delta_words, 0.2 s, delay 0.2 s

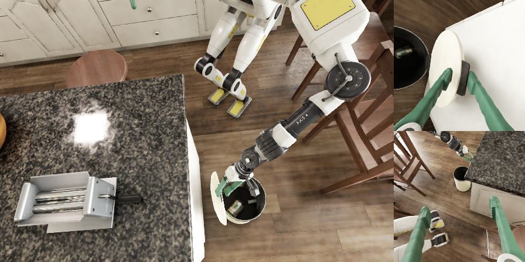R -218 478 773, 37 73 -58, -83 -1 -55, 124. L 9 958 165, -47 81 -35, -83 -55 -14, 30. Camera 1566, -10 90 43, 99 11 0

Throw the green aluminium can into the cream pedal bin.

R right 0 L right 79 down 16 away 13 tipnear 1 ccw 1 tipleft 2 close 1
